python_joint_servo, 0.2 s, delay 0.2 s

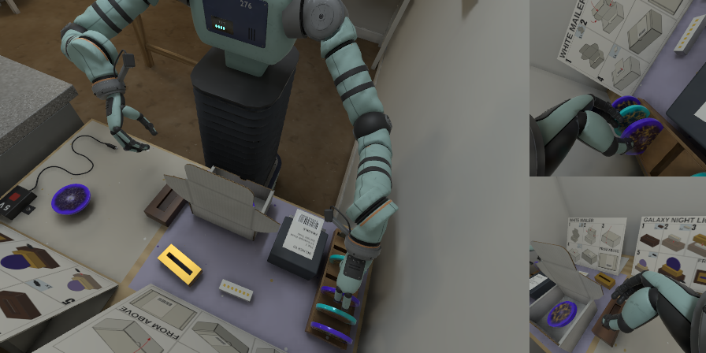R joints 50 44 -32 115 81 -79 101, 490 -42 207, -16 70 -70, 98 5 -17, 28, tips 12 19 104, 18 59 106, 3 60 105. L joints 39 51 -5 73 59 -78 19, 611 491 109, 4 25 -97, -100 3 -4, 28, tips 13 -19 105, 18 -59 105, 3 -60 105. Torso joints 249. Base. Camera 792 312 704, -54 -11 -84, -36 93 10
right.servo_j([0.870, 0.766, -0.566, 2.016, 1.419, -1.386, 1.763])
right.gripper.move(0.028)
right.move_thumb(0.012, 0.019, 0.104)
right.move_index(0.018, 0.059, 0.106)
right.move_middle(0.003, 0.060, 0.105)
left.servo_j([0.675, 0.883, -0.094, 1.283, 1.032, -1.361, 0.323])
left.gripper.move(0.028)
left.move_thumb(0.013, -0.019, 0.105)
left.move_index(0.018, -0.059, 0.105)
left.move_middle(0.003, -0.060, 0.105)
torso.move(0.249)
base.move(0.000, 0.000, 0.000)

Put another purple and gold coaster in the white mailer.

right.servo_j([0.870, 0.766, -0.566, 2.015, 1.419, -1.386, 1.762])
left.servo_j([0.671, 0.879, -0.097, 1.282, 1.023, -1.350, 0.320])
left.gripper.move(0.025)
left.move_thumb(0.013, -0.022, 0.105)
left.move_index(0.018, -0.056, 0.105)
left.move_middle(0.003, -0.057, 0.105)
